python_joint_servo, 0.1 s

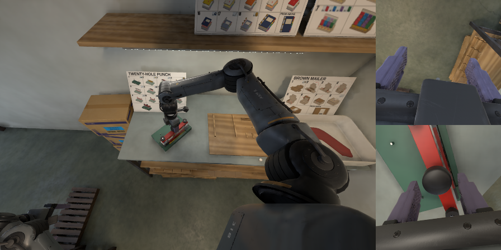R joints 88 50 -107 90 -72 -1 59, 506 -338 136, 0 0 -100, -94 33 0, 58. L joints 35 6 -4 75 22 -110 14, 604 303 151, 0 0 -100, 58 -82 0, 94. Torso joints 567. Base. Camera 200 -56 806, 30 -44 -85, -82 -57 0
right.servo_j([1.535, 0.876, -1.861, 1.563, -1.251, -0.024, 1.026])
right.gripper.move(0.058)
left.servo_j([0.605, 0.113, -0.069, 1.300, 0.383, -1.925, 0.245])
left.gripper.move(0.094)
torso.move(0.567)
base.move(0.000, 0.000, 0.000)

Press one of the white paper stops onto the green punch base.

right.servo_j([1.568, 0.981, -1.849, 1.708, -1.297, -0.042, 1.020])
right.gripper.move(0.030)
left.servo_j([0.602, 0.114, -0.069, 1.304, 0.383, -1.927, 0.245])
